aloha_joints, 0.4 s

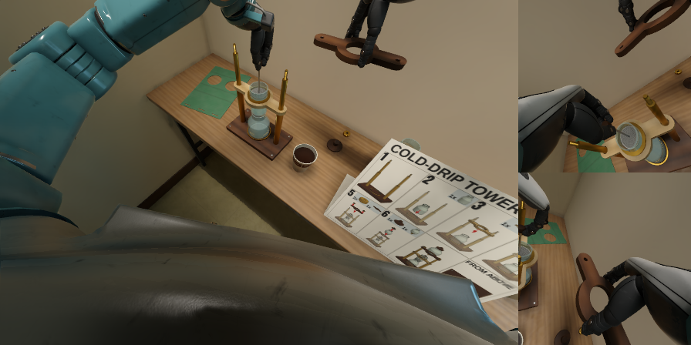R joints 110 32 -90 90 73 -72 50, 592 -119 1122, 0 0 -100, 98 20 0, 86, tips 14 -4 125, 21 98 127, 4 96 126. L joints 86 30 -66 95 55 -81 43, 582 102 1064, 1 0 -100, -96 29 -1, 7, tips 15 -35 124, 21 -55 125, 4 -58 125. Torso joints 316. Base. Camera 126 12 1350, 43 9 -90, 20 -98 0
[1.494, 0.518, -1.156, 1.660, 0.965, -1.416, 0.744, 0.07, 0.015, -0.035, 0.124, 0.021, -0.055, 0.125, 0.004, -0.058, 0.125, 1.920, 0.557, -1.567, 1.575, 1.279, -1.265, 0.879, 0.90, 0.014, -0.004, 0.125, 0.021, 0.098, 0.127, 0.004, 0.096, 0.126, 0.316, 0.000, 0.000, 0.000]

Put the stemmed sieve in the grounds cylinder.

[1.405, 0.531, -1.186, 1.674, 0.888, -1.345, 0.765, 0.00, 0.016, -0.044, 0.121, 0.020, -0.051, 0.124, 0.004, -0.054, 0.123, 1.920, 0.557, -1.567, 1.575, 1.279, -1.265, 0.879, 0.74, 0.015, 0.015, 0.126, 0.020, 0.092, 0.128, 0.004, 0.089, 0.126, 0.316, 0.000, 0.000, 0.000]
